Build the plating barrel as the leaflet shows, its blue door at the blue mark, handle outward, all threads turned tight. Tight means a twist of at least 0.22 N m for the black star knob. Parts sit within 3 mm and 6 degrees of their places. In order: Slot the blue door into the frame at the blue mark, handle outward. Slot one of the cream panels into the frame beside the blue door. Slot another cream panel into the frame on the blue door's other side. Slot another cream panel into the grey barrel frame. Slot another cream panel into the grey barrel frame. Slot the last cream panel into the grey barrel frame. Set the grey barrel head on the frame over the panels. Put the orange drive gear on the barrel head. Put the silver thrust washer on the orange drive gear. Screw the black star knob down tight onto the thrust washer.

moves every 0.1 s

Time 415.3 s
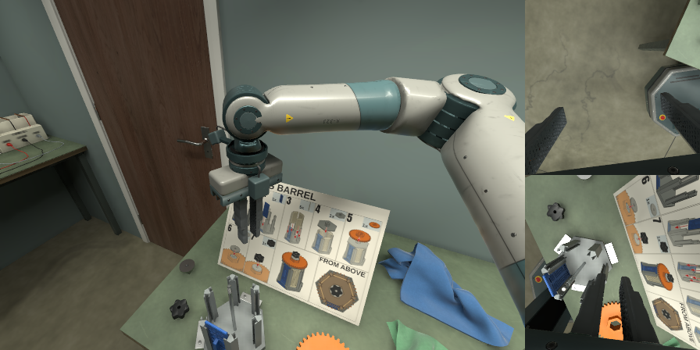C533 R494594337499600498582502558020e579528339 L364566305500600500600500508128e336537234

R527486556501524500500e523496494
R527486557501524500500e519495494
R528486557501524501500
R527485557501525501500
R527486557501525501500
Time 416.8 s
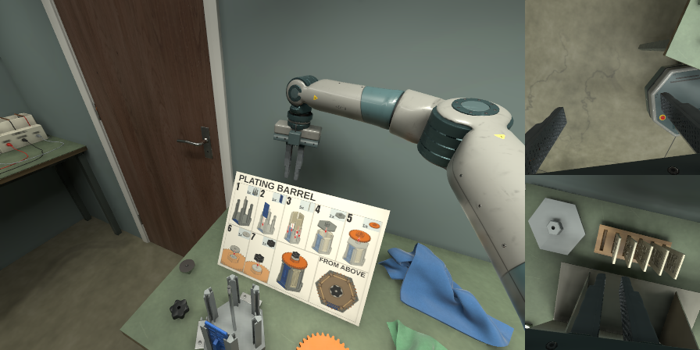C533 R524603405496600501593504463020e584537340 L364566304500600500600500508128e335538234

R512541524501511500500
R506530512
R502517504
hold
R501501499501500500500
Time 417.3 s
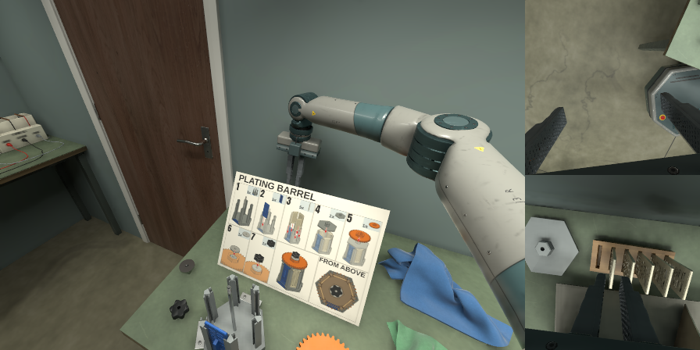C533 R526613409496600502590504456020e582544341 L364566304500600500600500508128e335538234

hold
hold
R501508499
R500517499
R500527499
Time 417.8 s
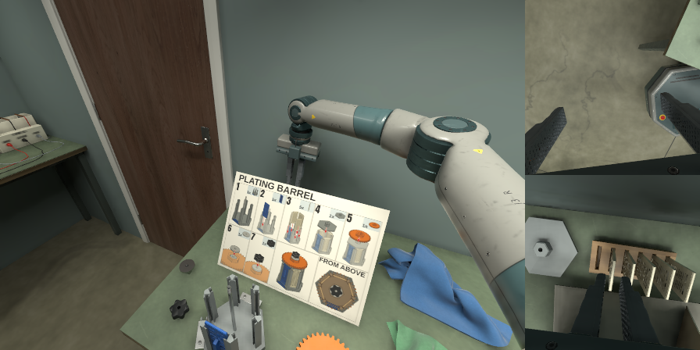C533 R526615410496600502590504456020e582545341 L364566304500600500600500508128e335538234

R500531499501500501500
R500532499
R500528499
R500519499
R500511499
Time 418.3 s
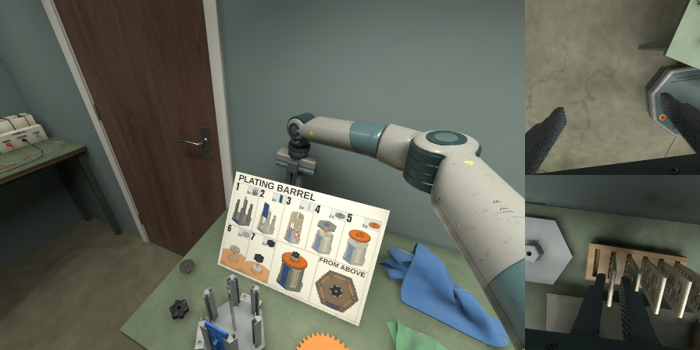C533 R526627410495600502590505456020e583552342 L364566304500600500600500508128e335537234

hold
hold
R501500499
R501500499500500500480
hold
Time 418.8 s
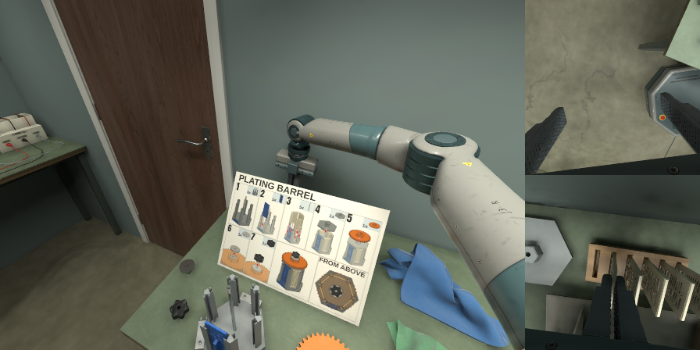C533 R526628410495600503590505456004e583552342 L364566304500600500600500508128e335538234

R501499499
hold
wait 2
R502489499
R502478498
R502462498
